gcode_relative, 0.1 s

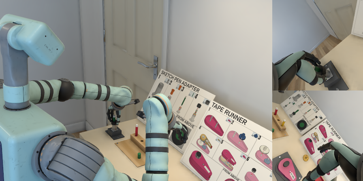R 499 -133 225, 0 0 -100, 100 0 0, 81, tips 13 -10 103, 18 89 104, 3 90 105. L 628 367 73, 1 0 -100, -6 -100 0, 34, tips 13 -17 104, 20 -64 105, 5 -63 105. Camera -273 -811 851, 61 69 -38, 75 -66 0

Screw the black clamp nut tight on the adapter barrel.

T1 G91 G1 X-0.3 Y0.2 Z0.2
T2 G91 G1 X0.0 Y0.0 Z0.0 A0.0 B0.0 C0.0 S25.3
T2 M100 (thumb) 0.2 -11.7 -2.1
T2 M100 (index) 0.0 6.4 -1.2
T2 M100 (middle) 0.0 5.3 -1.2
